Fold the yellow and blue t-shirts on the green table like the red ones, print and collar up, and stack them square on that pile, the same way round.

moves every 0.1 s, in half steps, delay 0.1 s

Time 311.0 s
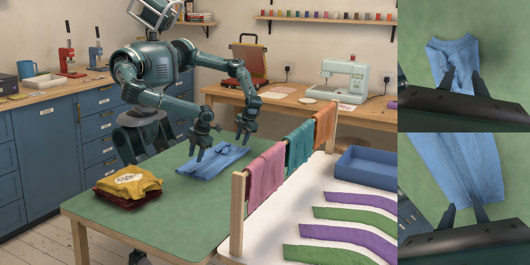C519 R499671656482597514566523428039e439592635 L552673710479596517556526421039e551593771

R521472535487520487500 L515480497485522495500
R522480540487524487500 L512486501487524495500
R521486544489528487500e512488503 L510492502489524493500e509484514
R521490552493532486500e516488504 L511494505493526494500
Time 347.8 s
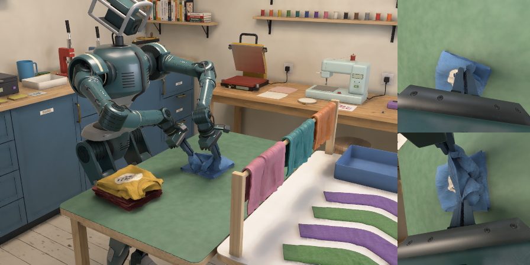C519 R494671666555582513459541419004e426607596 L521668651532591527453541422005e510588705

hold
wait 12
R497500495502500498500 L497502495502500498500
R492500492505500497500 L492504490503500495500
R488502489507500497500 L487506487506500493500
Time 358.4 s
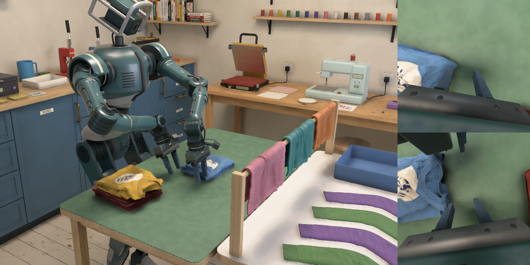C519 R477680644533593484447505415045e419607592 L504681627513599497446505416045e503603701

R498460498496502507500 L498460498498500510500
R502470502496500507500 L500470500498500508500
R506480510497500505500 L506478508497500505500
R513486517497502503500 L511484517499500506500
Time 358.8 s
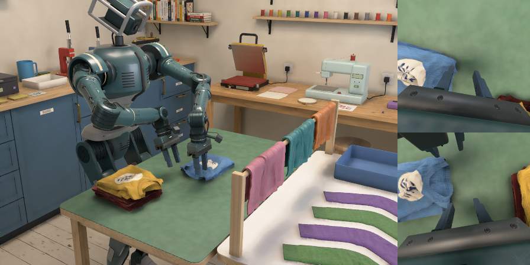C519 R477673643528594481446499416045e422603592 L504673627507600495446500416045e506600703

R517490524499502504500 L515490524499500506500
R520490529499500504500 L517492526499500506500
R520492531499500504500 L520492529499500504500
R520494531497500503500 L520494531499502504500e526492530
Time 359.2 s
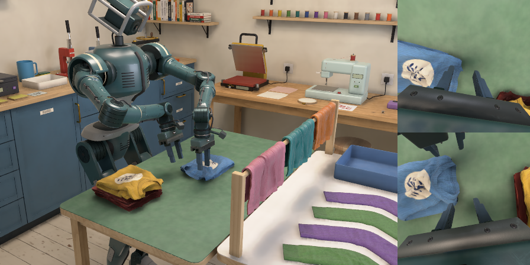C519 R481670649525595480446497416045e429603597 L507671632503600494446496416045e512600710

R520498529 L520496529499502504500e524490530
R519498527500500502500 L519498527501500504500
R513500517 L511500517
R505500507
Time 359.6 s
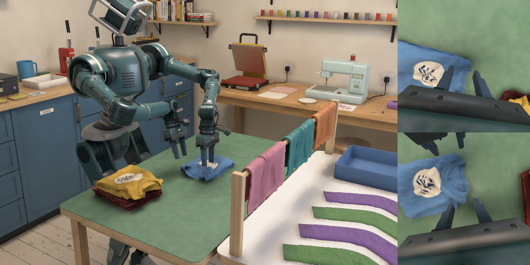C519 R484670655523595479446495416045e435604602 L511670638500600494446495416045e515598715

hold
L500500500
hold
hold
R499502494502500498485 L497504495500500498487
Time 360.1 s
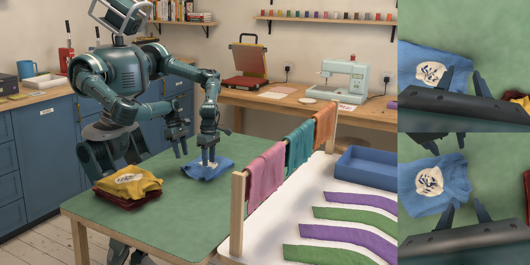C519 R485670655523595479446495416045e435604602 L511670638500600494446495416045e515598715

R498506489505500497500 L494506490503500497500
R499510485505500495500 L491512488505500497500
R500512484507498495500 L492514488507500497500
R500516484507498495500 L492520488507500495500
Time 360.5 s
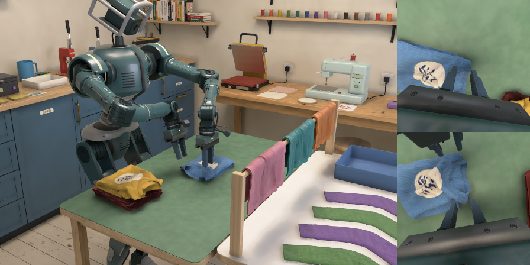C519 R485671653526595482446499416030e431605599 L510672636502600496446498416032e512599711

R497520485508498494500e473504484 L492522488508500494500
R498526489507498495500e478508489 L494526490508500494500
R501526494507498495500e483510494 L495526493507500495500
R500532498 L497530495505500497500
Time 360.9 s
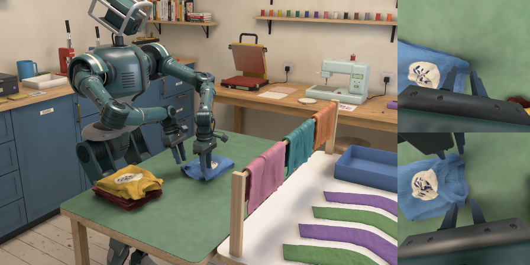C519 R484676650529595488447505415030e426606596 L508677634506600502446505416032e507602705

R500534500 L498532498
R500536502 L500534500
R502534500 L502532500
R500532500 L502528500
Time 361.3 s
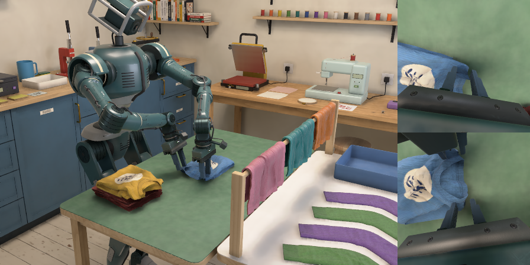C519 R484684650530595489447507415030e426610597 L508684634506600504446506416032e504606703

R500526500 L500524500
R500516500 L500514500
hold
hold
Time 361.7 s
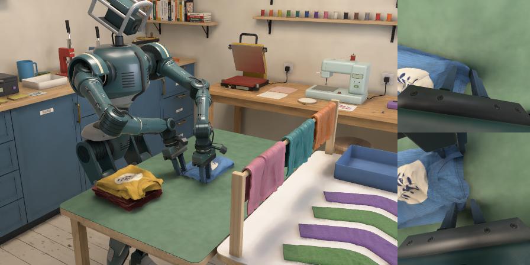C519 R484687650530595489447507415030e425612598 L508687634507600503446507416032e503607703

hold
R498502500500500502470 L500506500500500500490
R498504498 L500506500500500500490
R500504498 L498504500500500500490
R500504498500502500500 L498504500500500502490
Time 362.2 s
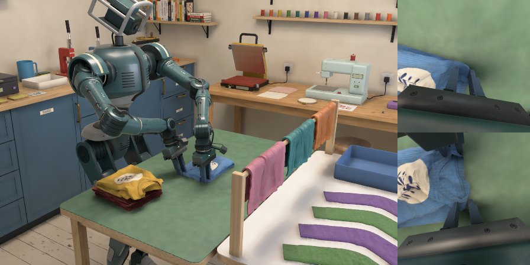C519 R484687650530595489447507415014e426612598 L508687634507600504446507416018e503607702

L498504500500500502491
L500504500500500500494
L500504500500500500500
hold
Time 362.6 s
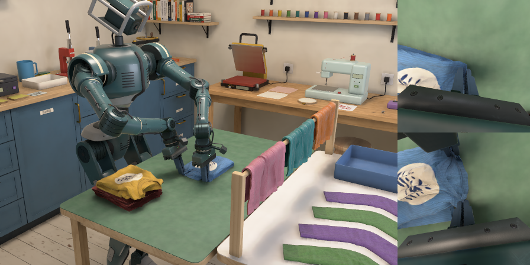C519 R485687650530595489447507416003e425612598 L508687634507600504446507416006e503607702

hold
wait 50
R498494498 L500496500
R498484500500500500500 L500484500502500500500
R500472502502498498500 L502472500502500498500
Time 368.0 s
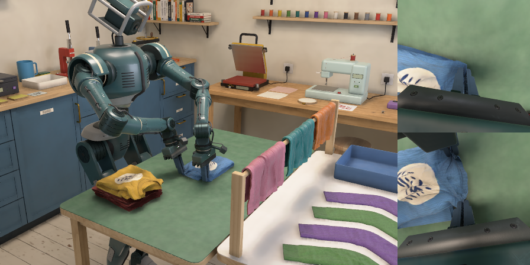C519 R484685650530595489447507416003e425612598 L508685634507600505446508416005e503607703

R501462506503498497500e500478490 L503462503502500498500
R500456508503500497500 L505456505502500498500
R502454509501500496500 L506454508502500498500
R504454511 L508454510502500498495e518466510
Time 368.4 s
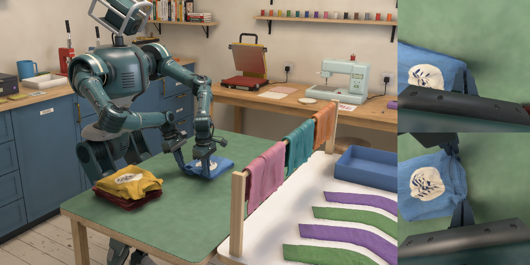C519 R485676652533594491448510415003e425608596 L509676635508599506446510416005e506602704

R505454513 L509454512
R507454516 L511456515
R506458518 L511460515
R507466516 L511466515
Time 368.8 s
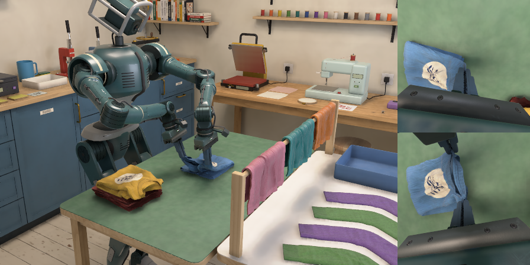C519 R486667655533594491448510415003e428604596 L511668638509599507446510417004e511596707

R505472513 L508472512
R504484509 L505484507
R502494502
hold
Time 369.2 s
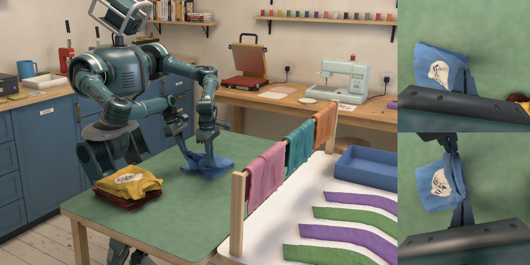C519 R487663657533594491448510415003e430602597 L513664639509599507446510417004e513594709

hold
hold
R503488507 L503488507498498502500
R507474514498500502500 L508472512
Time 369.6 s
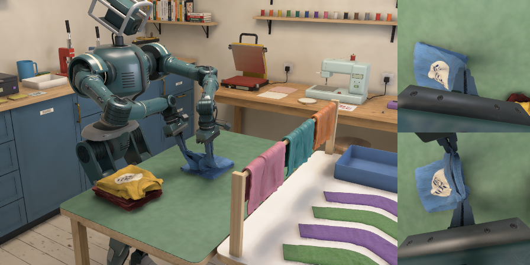C519 R487663657533594491448510415003e431602597 L513663640508599506446510416004e513594710

R512462521495502503500e535474518 L514460520495500503500
R515456524495502503500 L515458524495500503500
R518456529495502505500 L518456529495500505500
R520458531492502506500 L518458531493500505500e527478545
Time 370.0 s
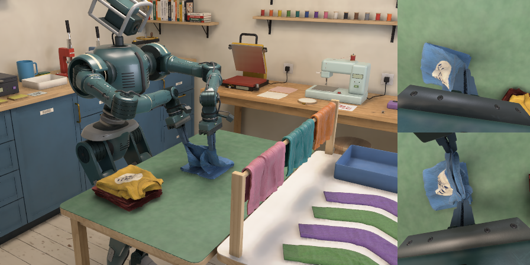C519 R490654662530595487447506416003e438597602 L516655644506600503446506416004e518589717

R522464532490502506500 L519464533492500506500e526478549
R520468531491500504500 L519470533492500506500
R519476527493500505500 L518476529493500505500
R516482522495502503500 L514482522493500505500
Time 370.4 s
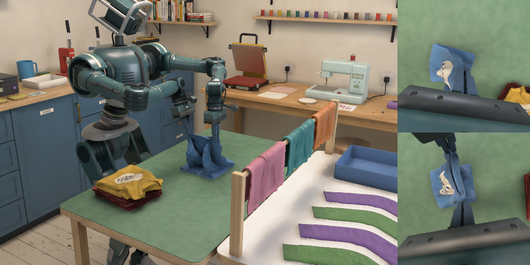C519 R494647668526595481446498416003e447592610 L520648651502600497446499416004e523586728

R509490512 L508490512
hold
hold
hold
